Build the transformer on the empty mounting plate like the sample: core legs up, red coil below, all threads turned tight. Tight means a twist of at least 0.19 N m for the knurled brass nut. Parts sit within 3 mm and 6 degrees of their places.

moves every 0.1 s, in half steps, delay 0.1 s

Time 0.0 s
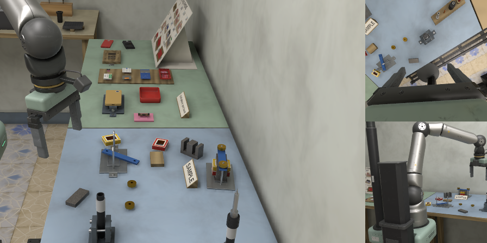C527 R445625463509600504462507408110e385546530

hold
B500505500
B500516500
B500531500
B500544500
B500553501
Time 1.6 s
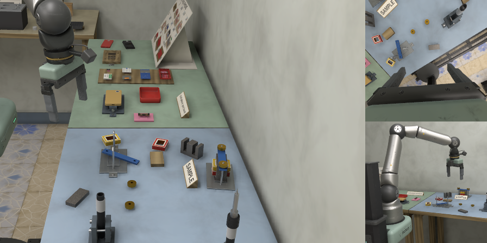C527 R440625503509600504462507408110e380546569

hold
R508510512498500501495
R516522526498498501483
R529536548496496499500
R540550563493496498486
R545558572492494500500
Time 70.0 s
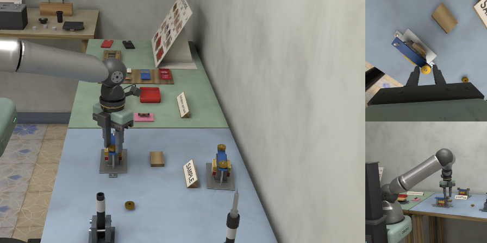C527 R463668528500600500587500451033e383587492

R500502500500392500500e502542479
R500502500500392500500
R500500500500392500500
R501498502500402500467
R500502500500462500500e505516494
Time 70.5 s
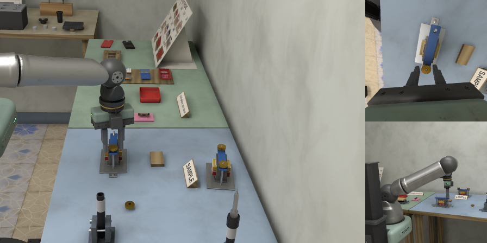C527 R463667528501600500586499550033e383597487

R500500500500528500500
R500500500500572500500
R500500500500598500500e500470515
R500500500500608500500
R500500500500608500500
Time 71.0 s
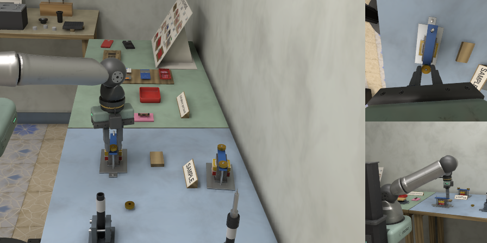C527 R463668528501600500597499525023e383595488

R500500500500608500500
R500500500500608500500e500466521
R500500500500608500500
R502500499500608500500
R502500499500608500500
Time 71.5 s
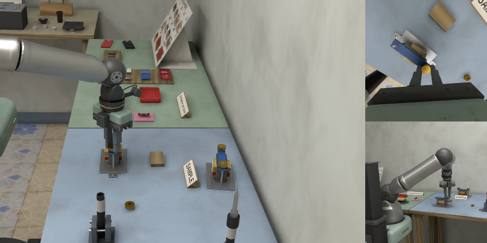C527 R463668528500600500571500430022e383585494

R502500499500608500500e502466529
R502500499500608500500
R502500499500608500500
R502500499500608500500
R502500499500608500500
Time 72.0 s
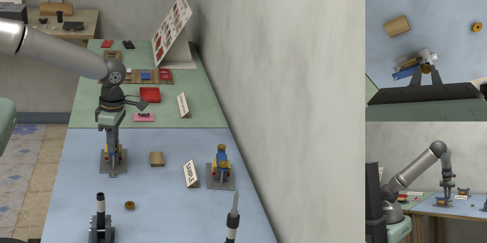C527 R463668529500600501476501403022e383574503

R501500498498608501500e505470538
R501500498498608501500
R501500498500608500500
R501500498500608500500
R501500498498608501500
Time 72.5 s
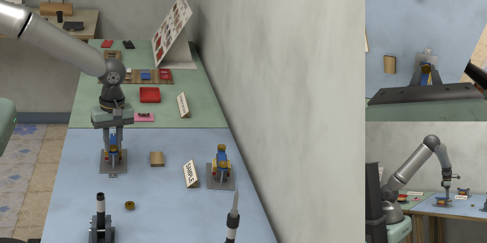C527 R463668529500600501404501471022e385566514

R501500498498608501500e509480537
R501500498500608500500
R499500498500600500500
R499500498501562502500
R499500498501522502500
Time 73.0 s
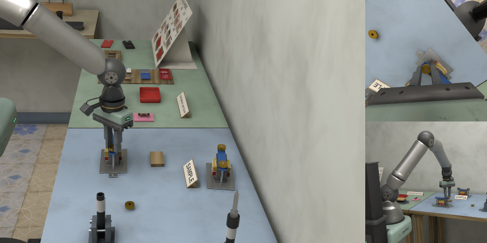C527 R463668529501600500425500566022e387560524

hold
hold
R499500498498456501511
R499500498498410501500
R499500498500396500500e492520459
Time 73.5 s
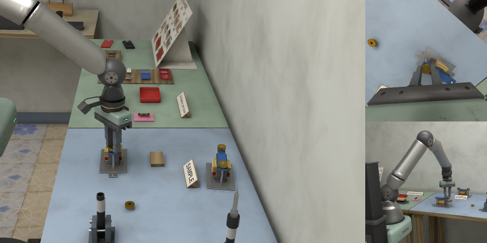C527 R463668529500600500423500564027e387560524

R500500500500396500500
R500500500500396500500
R501502502500396500500
R500502500500396500500e494530458
R500500500500396500500
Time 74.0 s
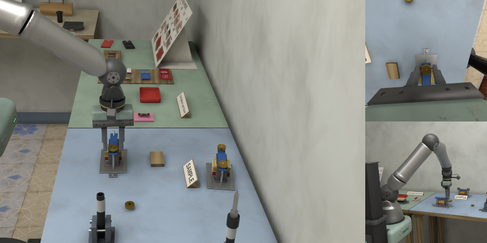C527 R463668528500600500405500470033e385565514

R500500500500398500500
R500500500500398500500
R500500500500398500500e495534462
R500500500500396500500
R500502500500396500500
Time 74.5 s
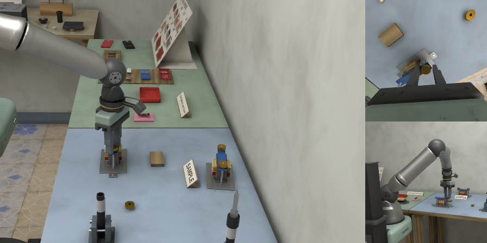C527 R463668528500600500473500404033e383574503

R500502500500398500500
R500500500500398500500e498540467
R500500500500396500500
R500500500500396500500
R499500502500396500500
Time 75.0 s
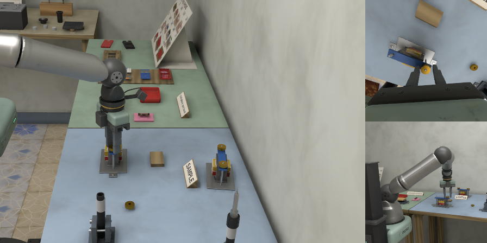C527 R463668528500600500566500425033e383584494

R500500500500396500500e501538477
R499502498500398500500
R500502500500398500500
R501500502500396500500e504536484
R500500500500396500500
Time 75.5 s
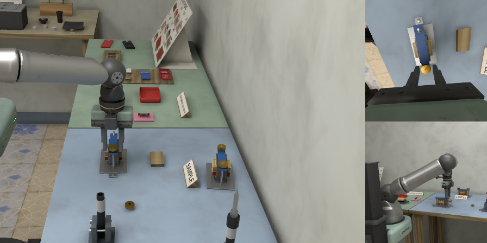C527 R463668528501600500599499514033e383594489

R500500500498408501467
R500500500498464501500e505512496
R501500502500528500500
R500500500500574500500
R500500500500598500500e498470513
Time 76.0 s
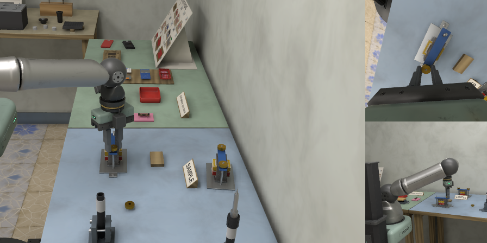C527 R463668528500600500581500558023e383599486

R500500500500606500500
R500500500502608499500
R500500500500608500500
R500500500500608500500e500466521
R502500499500608500500
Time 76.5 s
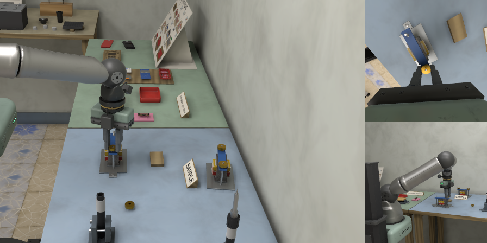C527 R463668528500600500593500464022e383589492

R502500499500608500500
R502500499500608500500
R502500499500608500500e500464529
R502500499500608500500
R502500499500610500500
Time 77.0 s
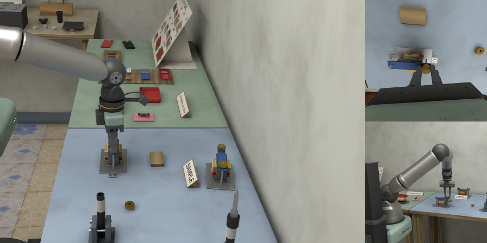C527 R463668529500600501517501401022e383579499

R502500499498608501500e504466534
R501500498498608501500
R501500498498608501500
R501500498498608501500
R501500498498608501500
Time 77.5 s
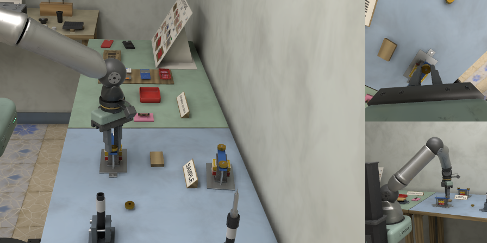C527 R463668529500600501424501435022e384569509

R501500498498608501500e507476538
R501500498500608500500
R501500498500608500500
R501500498498610501500
R499500498498598501511
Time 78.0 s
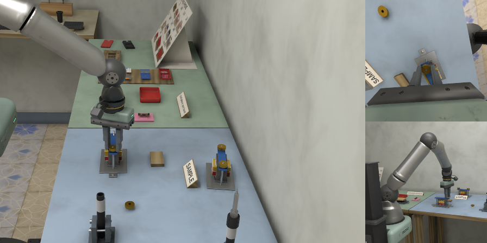C527 R463668529501600501406500533022e386562520

R499500498500538500500
R499500498500472500500
R499500498498428501500e495516468
R500500500498402501500
R500502500500392500500
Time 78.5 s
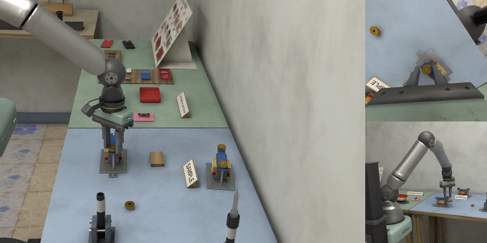C527 R463668528501600500411501545033e386561521

R501500502500392500500
R500500500500392500500
R499500498500394500500
R500502500500392500500e496532457
R501500502500392500500
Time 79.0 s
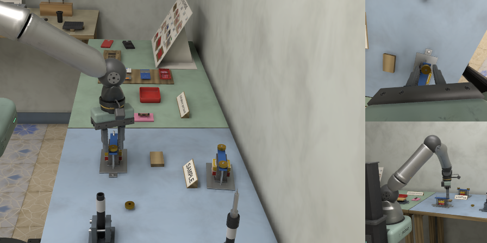C527 R463668528500600500415500447033e384568511

R500500500500392500500
R500500500500392500500e497538461
R500502500500392500500
R500502500500394500500
R500500500500392500500
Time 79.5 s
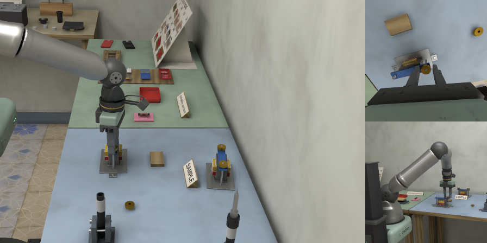C527 R463668528500600500503500400033e383578500

R500500500500392500500e499542469
R500500500500392500500
R500500500500392500500
R500500500500392500500
R500502500500392500500e501540477
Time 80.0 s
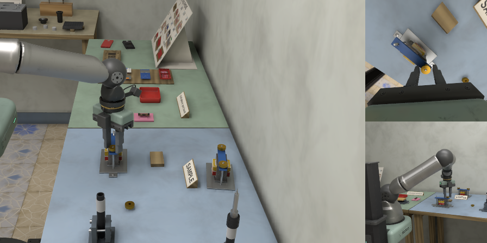C527 R463668528500600500587500451033e383588492

R500502500500392500500
R500500500500392500500
R501500502500392500500e504536484
R500500500500400500500
R500500500500438500500
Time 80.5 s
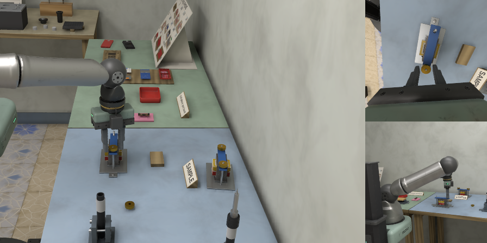C527 R463668529500600500587499550033e383598487

R500500500
hold
R500500500500500500500
hold
R500500500500500500467
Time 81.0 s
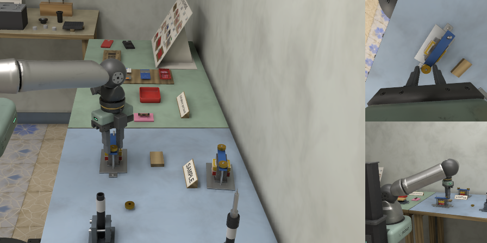C527 R463668528500600500570499572033e383600486

R500500500500504500500
R500500500500514500500
R500500500500550500500e499490504
R500500500500586500500
R500500500500600500500
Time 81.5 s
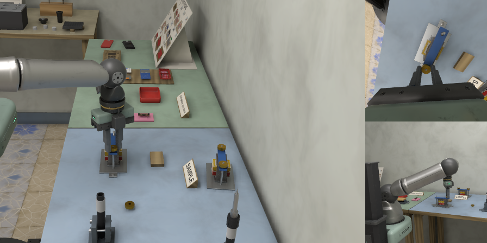C527 R463668528500600500586499551023e383599486

R500500500500604500500e498468515
R500500500500604500500
R500500500500604500500
R500500500500606500500
R502500499500604500500e502468520
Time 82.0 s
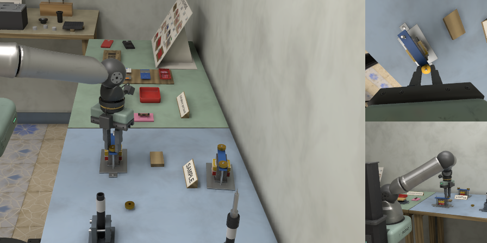C527 R463668528500600500590500455022e383590491

R502500499500604500500
R502500499500604500500
R502500499500604500500
R502500499500604500500
R502500499500604500500e503468530
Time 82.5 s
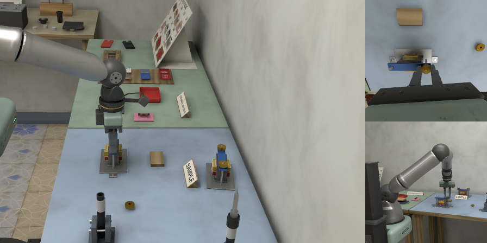C527 R463668529500600500511500401022e383579498

R502500499500604500500
R502500499500604500500
R501500498500604500500
R501500498498606501500e507472536
R501500498498606501500
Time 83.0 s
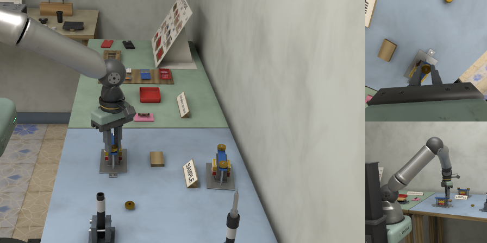C527 R463668529500600501423501437022e384570508

R501500498500604500500
R501500498500604500500
R501500498498604501500
R501500498498604501500
R501500496500604500500e508484533
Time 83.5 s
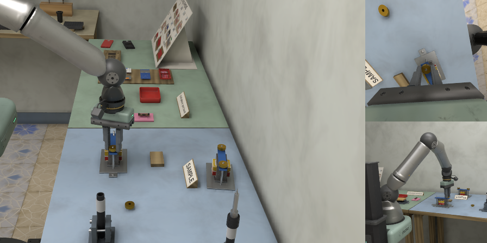C527 R463668529501600500405500531022e386563518

R499500496500598500500
R499500498500560500500
R499500498501520502500
hold
hold
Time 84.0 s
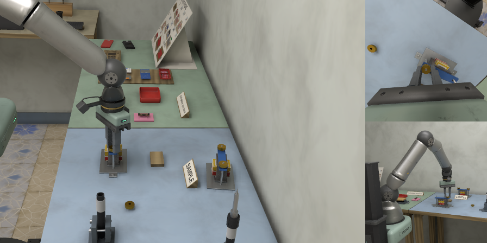C527 R463668529500600500437500577022e387560525

R499500498500500500517
hold
hold
hold
R500498500
R500484500
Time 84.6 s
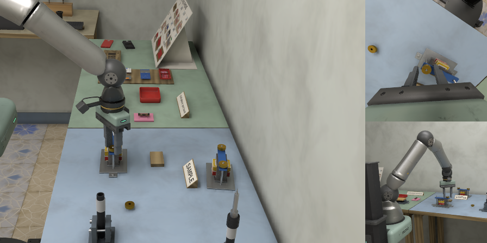C527 R463668528501600500437500577039e387560525

R501468496
R509452474498504501500
R521446450500508500503
R530466426500512500500
R535490408500516500500
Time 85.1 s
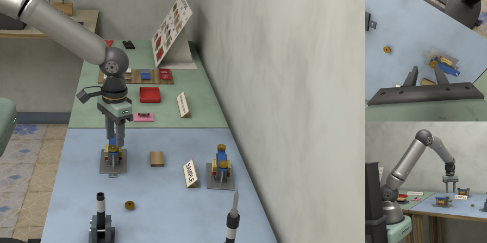C527 R466657521501600500440500580042e385558525

R539502401500518500500e526542455
R539502401500518500504
R539502401500518500500
R536510406498516501500
R527536429498512501500
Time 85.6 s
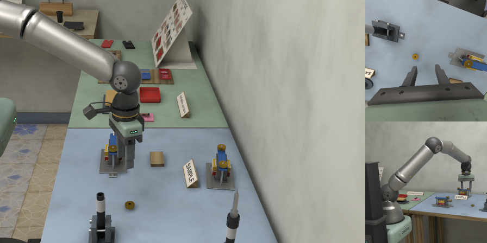C527 R476657493500600501454500589046e392569514

R517564459
R509580483499502498500
R503582495499502498500
R498566501
R501544502
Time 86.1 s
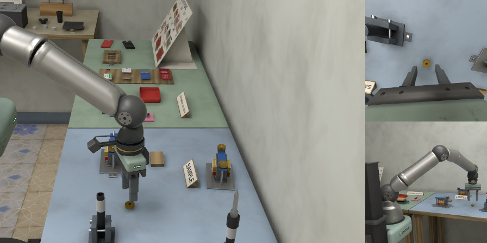C527 R480676485500600500459500591046e399581508

R501522502
hold
hold
hold
R500508500
R500516500
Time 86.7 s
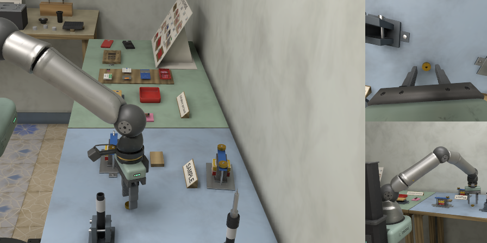C527 R480680485500600500459500591046e400584507

R500520500
R501518502
R500512500
hold
hold
